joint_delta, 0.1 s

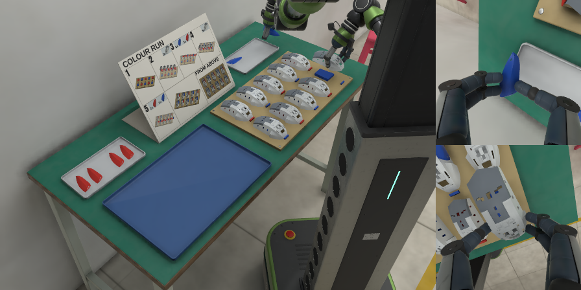R joints -16 10 97 39 -105 83, 505 -28 90, 16 3 -99, 51 -86 5, 53, tips 0 -35 145, 12 36 147, -12 35 146. L joints -4 43 43 -13 -94 -21, 760 189 78, 49 -8 -87, -76 45 -47, 18, tips 0 18 129, 12 -17 131, -12 -17 130. Torso joints 680. Base. Camera -892 500 1050, 71 -4 -70, -5 -100 0

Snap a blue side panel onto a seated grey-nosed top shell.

R484466555470511388485t500517497i500484497m500485497 L503492501464678262498t500499500i500501500m500500499 B500500500
